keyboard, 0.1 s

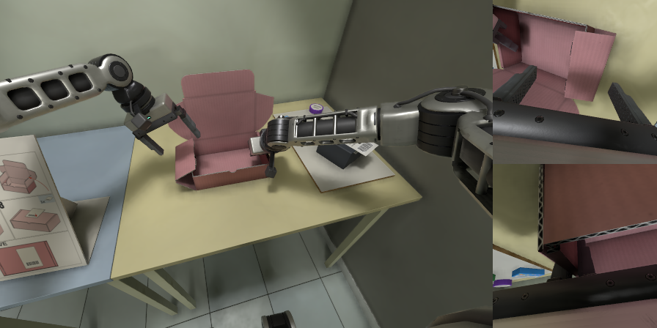R 51 468 496, -13 81 57, -97 0 -22, 9. L -186 360 418, 38 92 9, -91 39 -16, 108. Base. Head -10 47. Camera 502, 0 73 68, 100 0 0

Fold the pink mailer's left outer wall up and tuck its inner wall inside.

R> f1 x3 L> f1 w1
